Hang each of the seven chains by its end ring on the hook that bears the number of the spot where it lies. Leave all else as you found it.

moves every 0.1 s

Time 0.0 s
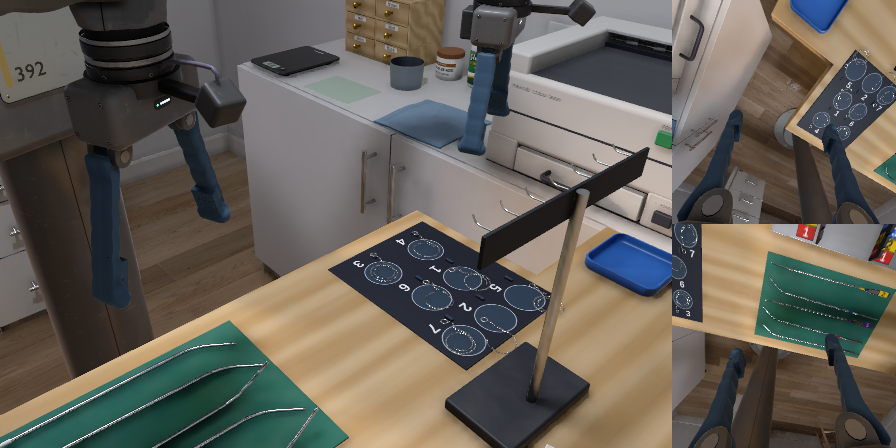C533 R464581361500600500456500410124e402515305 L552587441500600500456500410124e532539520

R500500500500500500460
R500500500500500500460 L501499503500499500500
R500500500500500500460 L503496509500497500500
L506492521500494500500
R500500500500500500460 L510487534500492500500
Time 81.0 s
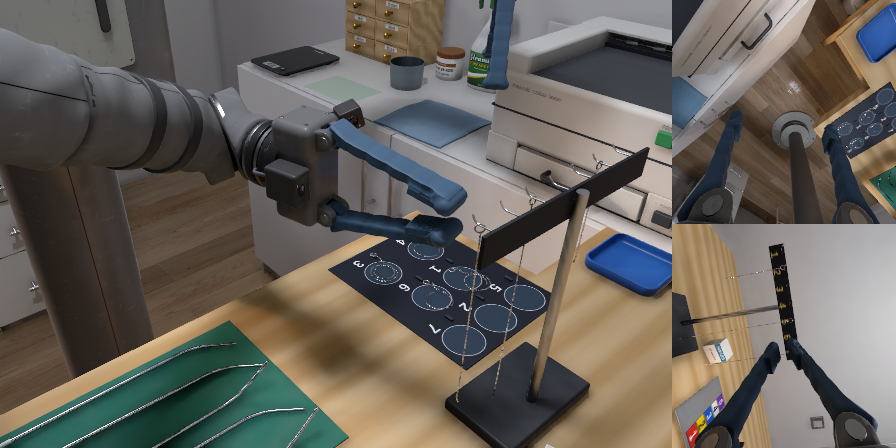C533 R525565351580500440500400500013e438525325 L561576470500600500480500402124e521533540

hold
hold
hold
hold
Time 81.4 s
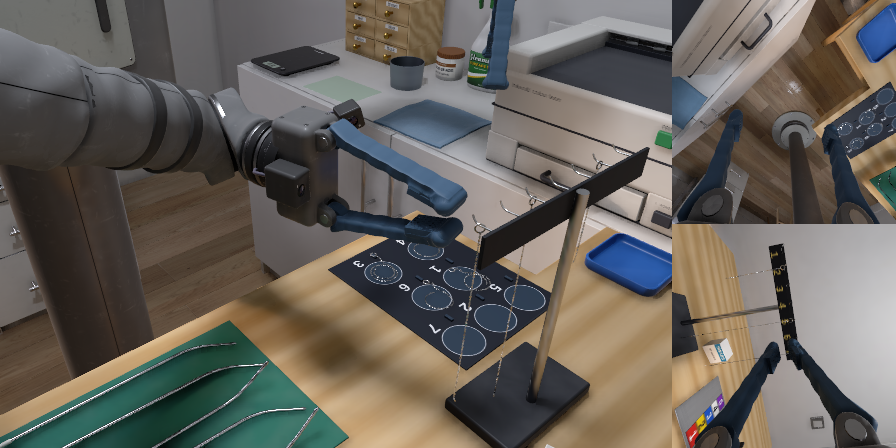C533 R525565351580500441500400500013e438525325 L561576470500600500480500402124e521533540

hold
hold
hold
hold
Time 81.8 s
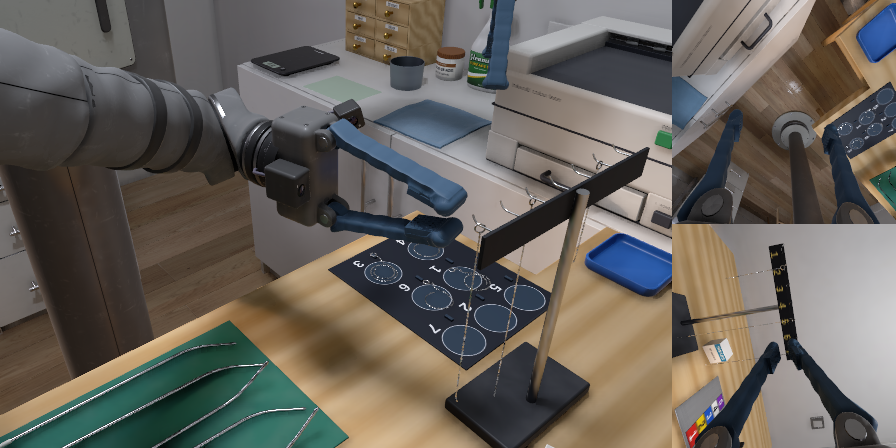C533 R525565351580500441500400500013e438525325 L561576470500600500480500402124e521533540

hold
hold
hold
hold
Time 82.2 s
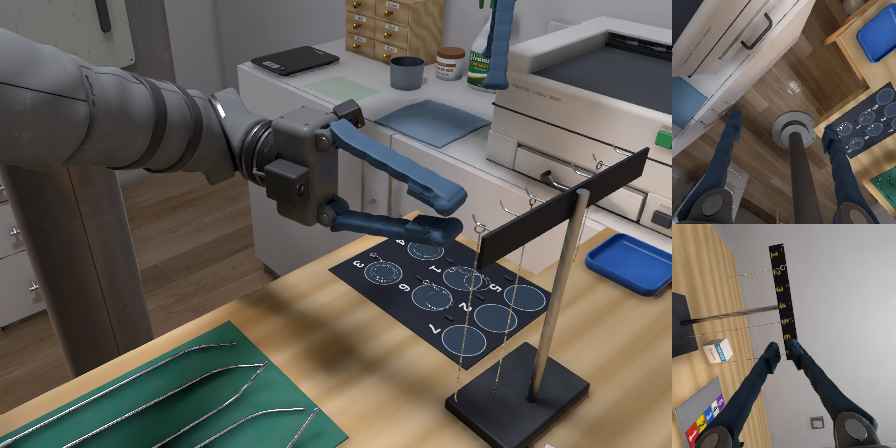C533 R525565351580500440500400500013e438525325 L561576470500600500480500402124e521533540

hold
hold
hold
hold
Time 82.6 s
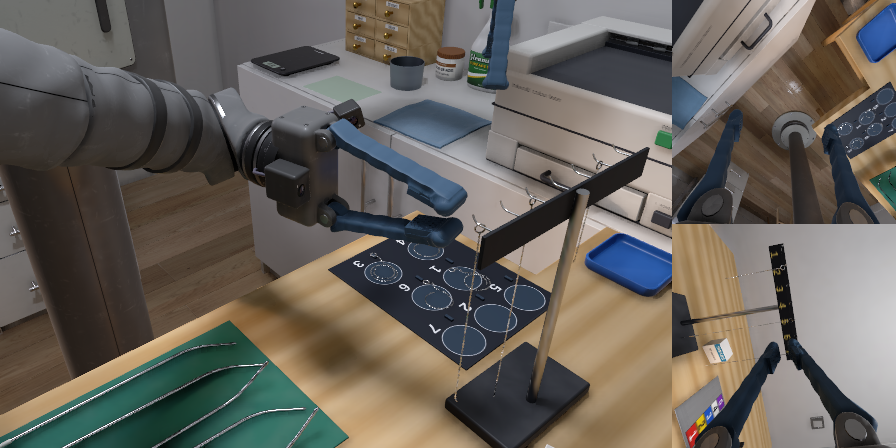C533 R525565351580500440500400500013e438525325 L561576470500600500480500402124e521533540

hold
hold
hold
hold
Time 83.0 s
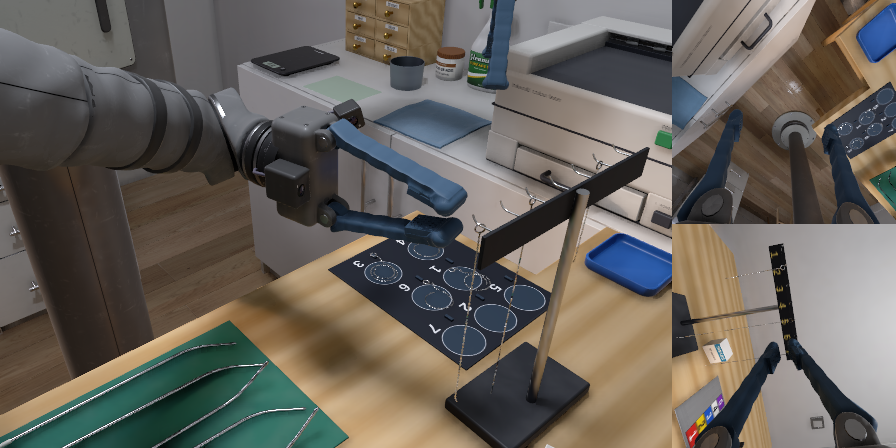C533 R525565351580500440500400500013e438525325 L561576470500600500480500402124e521533540

hold
hold
hold
hold
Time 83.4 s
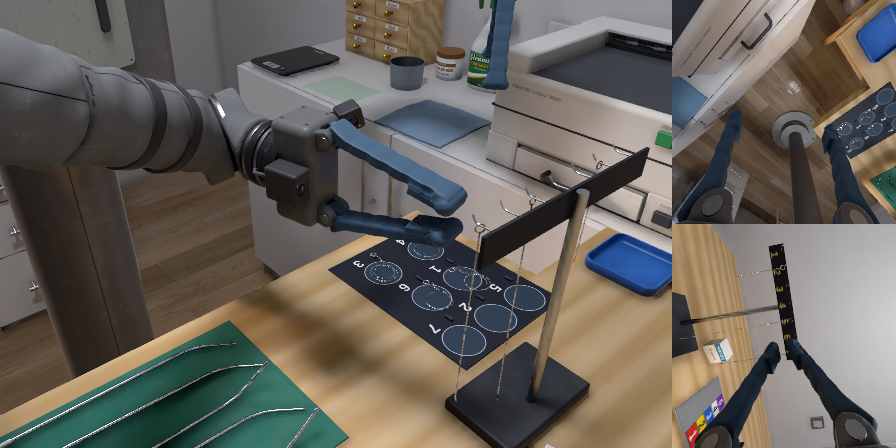C533 R525565351580500440500400500013e438525325 L561576470500600500480500402124e521533540

hold
hold
hold
hold
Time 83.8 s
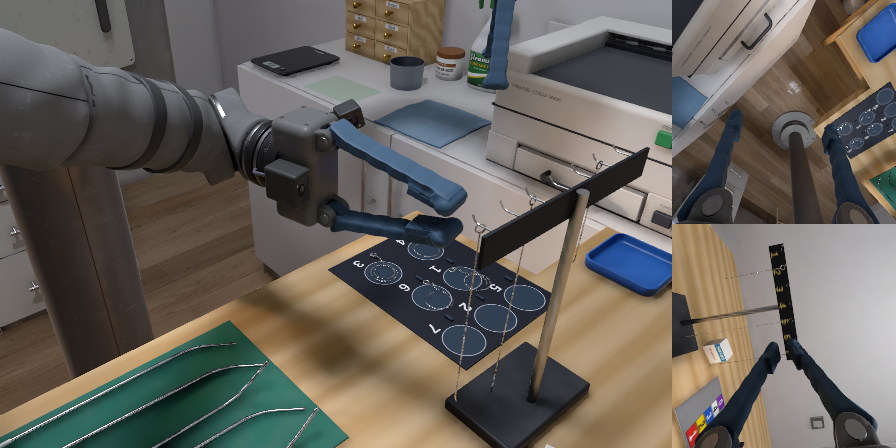C533 R525565351580500440500400500013e438525325 L561576470500600500480500402124e521533540

hold
hold
hold
hold
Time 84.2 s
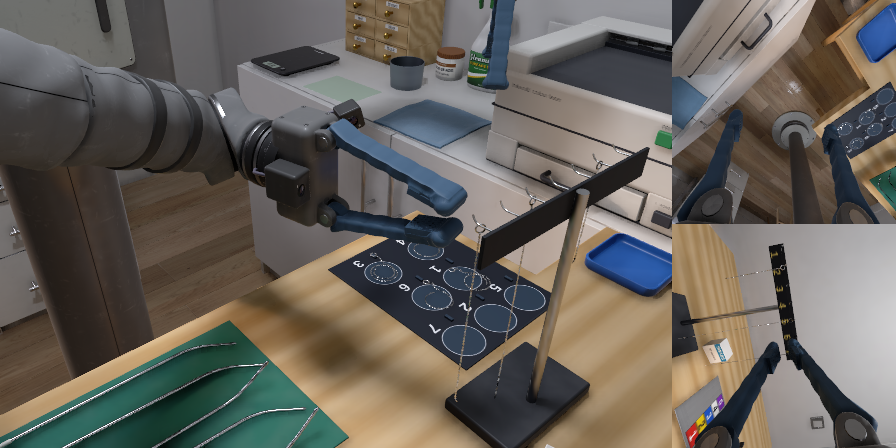C533 R525565351580500440500400500013e438525325 L561576470500600500480500402124e521533540

hold
hold
R499501501504501500493
R498502503509503499500
